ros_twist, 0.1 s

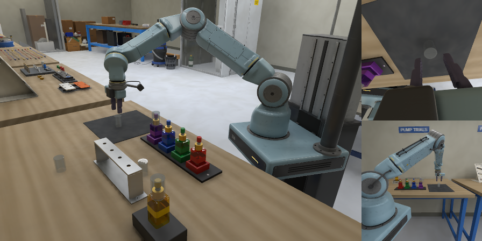R 642 -164 81, 3 2 -100, 45 -89 0, 40. Base. Camera 637 818 448, -23 -89 -40, -97 24 2

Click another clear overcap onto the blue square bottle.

twist: {linear: {x: 0.003, y: -0.002, z: -0.021}, angular: {x: -0.06, y: 0.11, z: -0.07}}
gripper: {position: 0.040}
cmd_vel: {linear: {x: 0.000, y: 0.000}, angular: {z: 0.00}}
